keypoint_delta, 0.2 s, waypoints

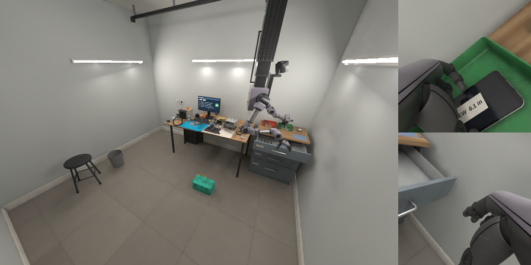R 932 837 1201, 9 99 8, 98 -7 -17, 96, tips 15 -12 123, 26 105 124, 5 106 125, -16 106 122, -40 102 103. L 1378 899 1907, 0 100 -1, -54 -1 -84, 39, tips 15 -9 116, 24 -83 114, 5 -44 74, -11 -40 66, -27 -38 59. Base. Camera 1731, 0 47 88, 100 0 0

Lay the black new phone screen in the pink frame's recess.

R500499500499499500499501501 L499503500510500515493499490t501495503i499508501m500500497r500500497l500500498 B501500500
